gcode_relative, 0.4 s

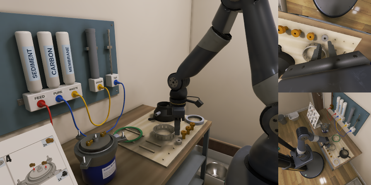R 404 -30 73, 0 0 -100, -52 86 0, 24. Base. Camera 100 582 457, 61 -73 -29, -77 -63 -4

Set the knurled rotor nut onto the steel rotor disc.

G91 G1 X0.3 Y0.2 Z-6.4
